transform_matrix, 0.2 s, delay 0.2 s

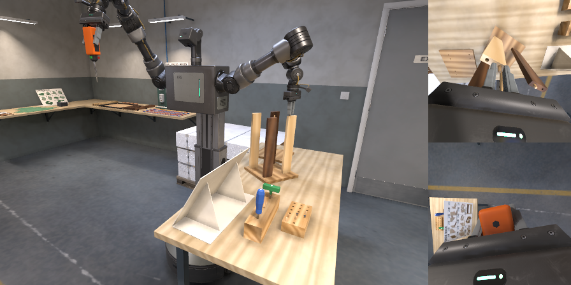R 613 -141 736, 42 12 -90, 27 -96 0, 42. L -111 538 399, 0 0 -100, 96 -29 0, 15. Base. Camera 1264 842 636, -82 -48 -30, -51 86 1
right matrix: 0.866 0.271 0.420 0.613 0.245 -0.963 0.117 -0.141 0.436 0.001 -0.900 0.736; gripper: 0.042
left matrix: 0.295 0.956 -0.001 -0.111 0.956 -0.295 -0.001 0.538 -0.001 -0.001 -1.000 0.399; gripper: 0.015
base: 0.000 0.000 0.000

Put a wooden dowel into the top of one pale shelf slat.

right matrix: 0.866 0.271 0.420 0.613 0.244 -0.963 0.117 -0.142 0.436 0.001 -0.900 0.737; gripper: 0.032
left matrix: 0.295 0.955 -0.002 -0.112 0.955 -0.295 -0.001 0.536 -0.001 -0.002 -1.000 0.407
